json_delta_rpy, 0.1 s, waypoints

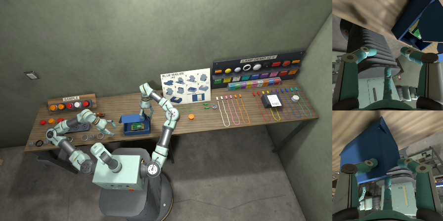R 474 -100 1026, -36 16 -92, -78 -59 20, 52, tips 0 -35 146, 29 17 147, -29 17 146. L 347 156 998, -8 -47 -88, 93 -34 10, 62, tips 0 42 146, 33 -19 146, -32 -19 146. Base. Camera -275 -429 2238, 54 11 -83, 5 -99 -10

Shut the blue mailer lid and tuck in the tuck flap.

{"right": {"position": {"x": 0.2, "y": 0.2, "z": -0.6}, "rotation": {"roll": 0.0, "pitch": 0.8, "yaw": 0.1}, "grip": 0.36, "index": {"index_x": 0.1, "index_y": 0.2, "index_z": -0.1}, "middle": {"middle_x": 0.8, "middle_y": -0.7, "middle_z": 0.0}}, "left": {"position": {"x": 54.5, "y": 5.6, "z": 46.2}, "rotation": {"roll": 0.1, "pitch": 2.5, "yaw": -0.5}, "grip": 0.48, "thumb": {"thumb_x": 0.0, "thumb_y": 0.0, "thumb_z": 0.9}, "index": {"index_x": 3.4, "index_y": -2.2, "index_z": 0.7}, "middle": {"middle_x": -4.4, "middle_y": -2.2, "middle_z": 0.7}}, "base": {"forward": -0.2, "left": 0.5, "turn_left": 0.0}}
